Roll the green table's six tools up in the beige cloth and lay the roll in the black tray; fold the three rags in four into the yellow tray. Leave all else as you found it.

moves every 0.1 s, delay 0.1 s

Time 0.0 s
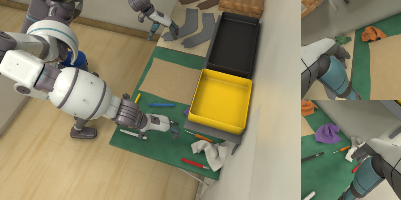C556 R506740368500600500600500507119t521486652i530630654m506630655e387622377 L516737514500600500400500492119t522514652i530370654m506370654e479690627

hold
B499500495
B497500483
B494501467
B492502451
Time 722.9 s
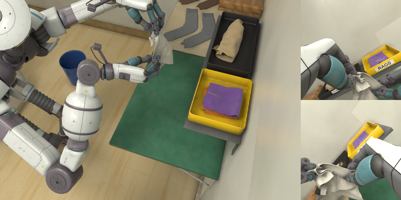C556 R503676417567517572572508431000t520551653i530565655m506564654e411753331 L504651429547587485417550527000t520455654i531437655m506438655e468684537

hold
hold
hold
hold
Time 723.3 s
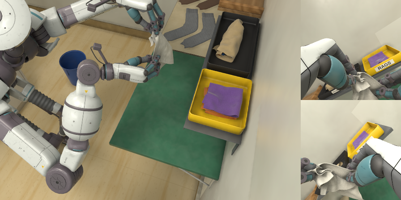C556 R503676417567517572572508431000t520551654i532565655m506563654e411753331 L504651429547587485417550527000t520455654i531437655m506438655e468684537

hold
hold
hold
hold
hold
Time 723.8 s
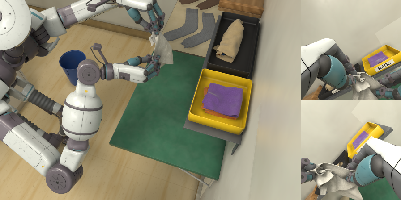C556 R503676417567517572572508431000t520551654i532565655m506563654e411753331 L504651429547587485417550527000t520455654i531437655m506438655e468684537

hold
hold
hold
R500500500499500501500 L501501501t504475491i498513494m500507496
R499499500497499501500 L502502502499501500500t503492496i499498499m499494499
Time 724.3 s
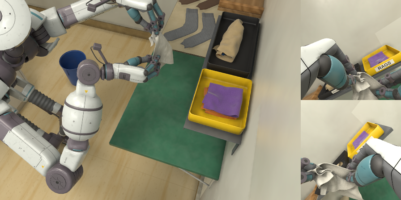C556 R503677417567518572572508431000t520551654i532565655m506564654e411752331 L504651429547587485417550527000t520455654i530437655m506438655e468684537

R499498500494499500500 L503503504498502501500t502510499i500481500m499477501
R500498500492499500500 L503503505498503501500t502518500i500476501m500473502
R500498501491499500500 L504503505499503501500t501522501i500478499m501478499
R500498501491498501500 L504503505498503501500t500512501i500488500m501492499
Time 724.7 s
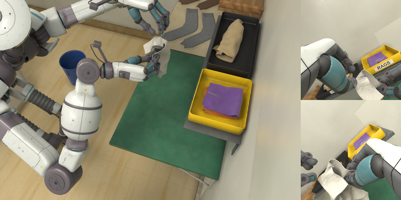C556 R503676417566525571573502432000t520551654i532565655m506564654e411748328 L506652430546587481418550528035t521469653i530415655m506412656e467687541

R499498500491498501500e500483490 L504505505498503501500i500497499e496507512
R499498499491498501500 L504506505498504501500t500499500
R499497499491498500500 L504505506498504502500t500499500
R499498500491498501500 L504505505497504502500
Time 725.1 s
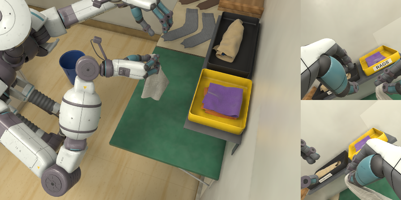C556 R502676417563535569575494434000t520551653i532565655m506564654e411741325 L507654432543587477418549531041t522473653i530412654m506411655e466690545

R499498501491498501500 L504506506497504502500
R499497500490498501500 L504507506497505502500
R499498500490498501500 L505507505497506503500
R498498500490498501500 L505509505497506503500
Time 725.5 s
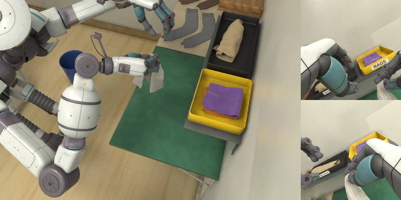C556 R502675417561545565577486438000t520552653i532565655m506564654e412735323 L509657434538587470419547535041t522473653i530412654m506411655e464695550

R498499500490498502500 L505509506496507503500
R498498500489498502500e500481493 L505510506496507503500
R498499500489497501500 L505510507496507503500
R497499500489497501500 L504510507496508503500
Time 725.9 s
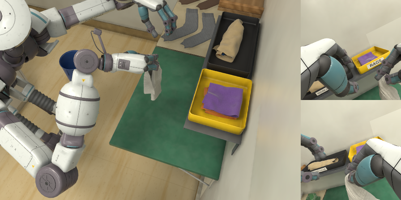C556 R501675417558556559579478443000t520552653i532565655m506564654e412728320 L510661436531587462421546540041t522473653i530412654m506411655e462701555

R497499499489497502500 L505510509496508504500
R497498500489497502500 L506510511496508505500
R496499500489497502500 L506510513496508505500
R496500500489497502500 L506511514496509506500
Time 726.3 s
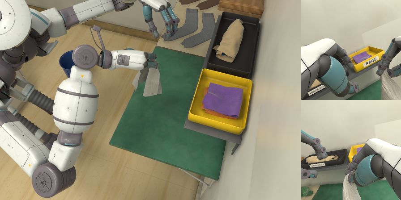C556 R499675416554566552582472451000t520552653i532565655m506564654e412722319 L512665440521586454423543547041t522473653i530412654m506411655e458707561

R496500499489497502500e498481494 L506511515496509506500
R496500500489497501500e498482495 L507512515496509507500e491511514
R496500500489496502500 L508512515496509507500
R495499500489496502500 L507512513496509507500
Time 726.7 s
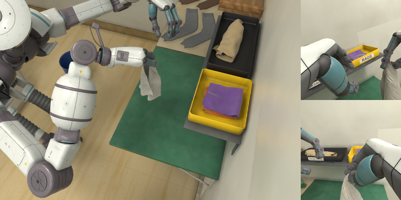C556 R497676416550575543585466459000t520552653i532565655m506564654e412715317 L514670446506585448426539555041t522473653i530412654m506411655e455712566

R496500500489497502500 L506513510496509507500
R496500500489497502500 L505513508497509507500
R497500500490496503500 L504514506497508507500
R496500499490496503500 L503516504497508507500
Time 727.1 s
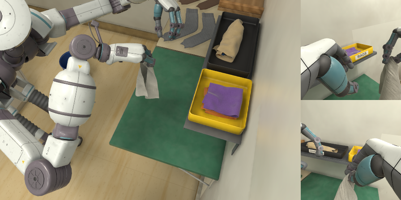C556 R496676415546582534588463469000t520552653i532565655m506564654e412709317 L516675449491582443430535562041t522473653i530412654m506411655e454717567

R496501500490497503500 L502518503498508508500
R496501500490497502500 L501520503498508508500
R496501500490496502500 L501521504498509509500
R496501499490496503500 L501522504498509509500
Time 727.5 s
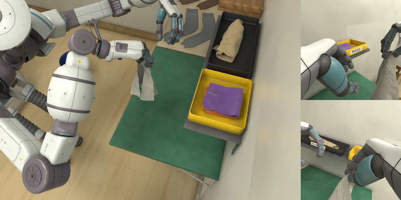C556 R494677415542588524590463479000t520552653i532565655m506564654e412704317 L515683451475578443434530569041t522473653i530412654m506411655e454722566

R496501500491496503500 L501523503498509509500e501511496
R496502500492497503500 L500524503498509509500
R496501500492497502500 L500524503499509509500
R497500500492496502500e499486501 L499524502499508509500
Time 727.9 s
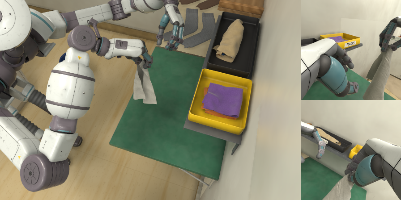C556 R492678414537592514593464488000t520552653i532565655m506564654e413699318 L515693452458572445440524576041t522473653i530412654m506411655e454728564

R497501501491496503500 L499524502499508509500
R497501500491497503500 L499523502498508509500
R497501501492497503500 L499522503499507508500
R499501500493497503500 L500521503499507507500
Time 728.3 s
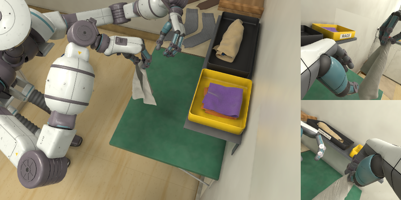C556 R490678414533594504594467497000t520552653i532565655m506564654e413694318 L513702453444565448446518582041t522473653i530412654m506411655e454733561

R499501500495498502500 L499518501499506506500
R499500500497498501500 L499517501499506506500
R499500500 L498514501500505505500
L499511501500504504500
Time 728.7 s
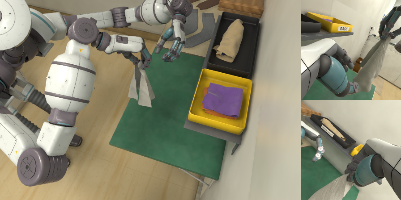C556 R490678414531595500595469501000t520552653i532565655m506564654e413693319 L512709454434559453451515586041t522473653i530412654m506411655e455737558

L499507500500502503500
L500505500500501502500
hold
L500501500
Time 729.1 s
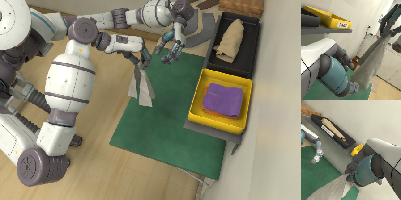C556 R490678414531595501595469501000t520552653i532565655m506564654e413693319 L512711454432557454453514587041t522473653i530412654m506411655e455738557

hold
hold
hold
hold
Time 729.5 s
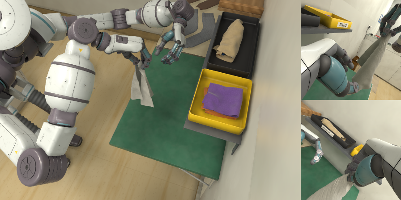C556 R490678414531595501595469501000t520552653i532565655m506564654e413693319 L512711454432557454453514587041t522473653i530412654m506411655e455739557

hold
hold
hold
hold
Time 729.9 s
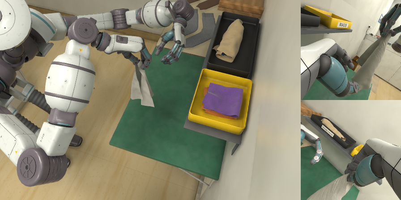C556 R490678414531595501595469501000t520552653i532565655m506564654e413693319 L512711454432557454453514587041t522473653i530412654m506411655e455738557

hold
hold
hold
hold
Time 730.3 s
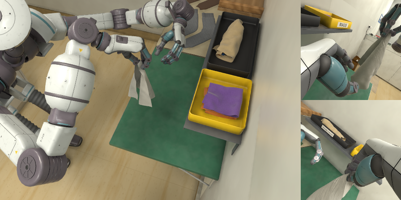C556 R490678414531595501595469501000t520552653i532565655m506564654e413693319 L512711454432557454453514587041t522473653i530412654m506411655e455738557

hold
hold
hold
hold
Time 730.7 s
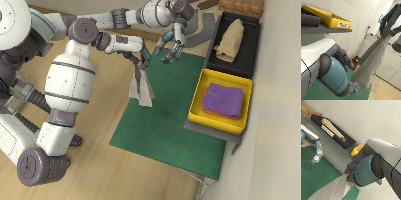C556 R490678414531595501595469501000t520552653i532565655m506564654e413693319 L512711454432557454453514587041t522473653i530412654m506411655e455738557

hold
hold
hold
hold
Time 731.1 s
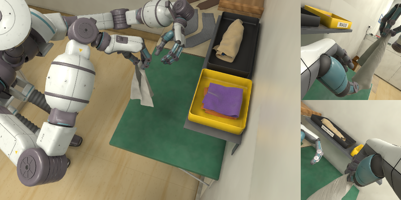C556 R490678414531595501595469501000t520552653i532565655m506564654e413693319 L512711454432557454453514587041t522473653i530412654m506411655e455738557

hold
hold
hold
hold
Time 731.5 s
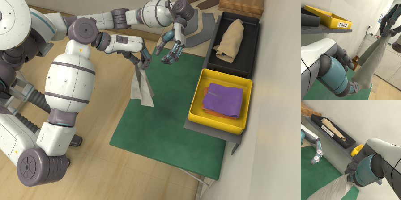C556 R490678414531595501595469501000t520552653i532565655m506564654e413693319 L512711454432557454453514587041t522473653i530412654m506411655e455738557

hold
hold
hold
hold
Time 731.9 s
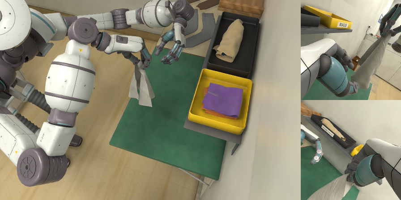C556 R490678414531595501595469501000t520552653i532565655m506564654e413693319 L512711454432557454453514587041t522473653i530412654m506411655e455738557

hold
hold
R499499500500498500500 L500500498499500501500
R499499500500496500500 L500501496499499502500
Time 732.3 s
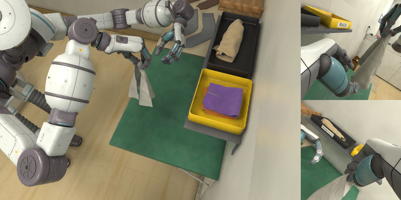C556 R490678414531595501595469502000t520552653i532565655m506564654e413693319 L512711454432556454453514587041t522473653i530412654m506411655e455739557

R499498499500494500500 L500501494499499503500
R499498498500493500500 L500501494499499503500t500499500m500501500
R498497498500492500500 L500501493499498503500e499501501
R498497498500492500500 L500501493499498503500e499500502
